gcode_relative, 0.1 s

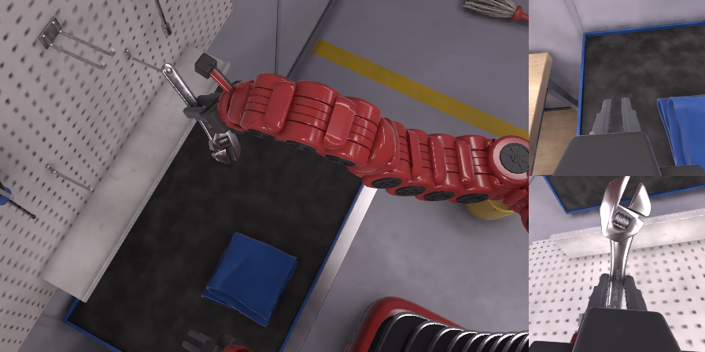R 788 -96 432, 63 -9 -77, 25 96 9, 21. L 647 241 131, 67 0 -74, 0 -100 0, 12. Camera 494 224 1313, 15 -28 -95, -89 -46 0

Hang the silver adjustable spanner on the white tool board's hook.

T1 G91 G1 X2.4 Y0.3 Z-3.2 A-0.1 B-1.2 C0.0 S0.0
